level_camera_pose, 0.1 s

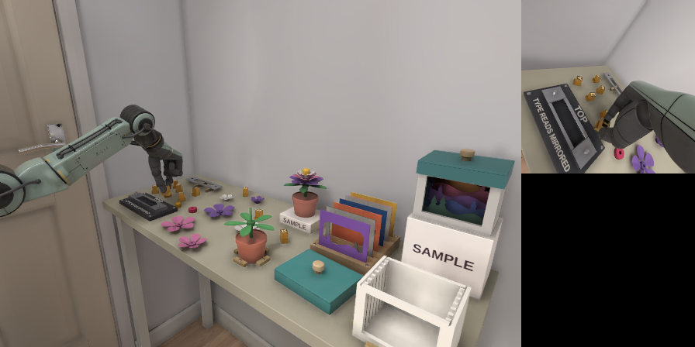R -313 340 954, 1 100 0, 27 0 96, 4, tips 19 39 148, 21 71 150, 8 54 76, -13 52 68. Base. Camera 419, 0 30 95, 100 1 0
R422585488501600500527500596004t500500500i500500500m500500500r500500500 B500500500

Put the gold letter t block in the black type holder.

R418585487500600499495501600000t501514496i502487495m500499501r500499500
